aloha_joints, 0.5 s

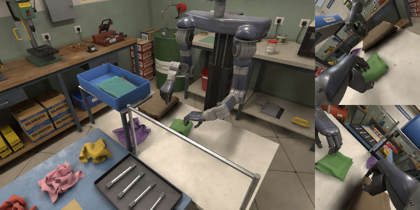R joints -3 -10 -16 125 -5 -70 2, 391 -87 133, 13 4 -99, 95 27 14, 12, tips 15 28 125, 15 66 125, 6 43 74, -10 40 66, -21 39 60. L joints 49 8 -40 93 56 -92 -80, 402 121 62, 6 -24 -97, -23 94 -25, 37, tips 15 -21 124, 21 -74 125, 4 -73 125, -13 -74 122, -28 -76 109. Torso joints 627. Base. Camera 1137 610 845, -55 -59 -58, -71 70 -5
[0.863, 0.132, -0.694, 1.628, 0.981, -1.603, -1.396, 0.39, 0.015, -0.021, 0.124, 0.021, -0.074, 0.125, 0.004, -0.073, 0.125, -0.013, -0.074, 0.122, -0.028, -0.076, 0.109, -0.054, -0.178, -0.287, 2.188, -0.084, -1.229, 0.033, 0.13, 0.015, 0.028, 0.125, 0.015, 0.066, 0.125, 0.006, 0.043, 0.074, -0.010, 0.040, 0.066, -0.021, 0.039, 0.060, 0.627, 0.000, 0.000, 0.000]

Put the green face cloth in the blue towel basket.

[0.832, 0.072, -0.712, 1.655, 0.913, -1.510, -1.342, 0.39, 0.015, -0.021, 0.124, 0.021, -0.074, 0.125, 0.004, -0.073, 0.125, -0.013, -0.074, 0.122, -0.028, -0.076, 0.109, -0.054, -0.178, -0.287, 2.187, -0.083, -1.229, 0.033, 0.13, 0.015, 0.027, 0.124, 0.015, 0.066, 0.125, 0.006, 0.043, 0.074, -0.010, 0.040, 0.066, -0.021, 0.039, 0.060, 0.627, 0.000, 0.000, 0.000]
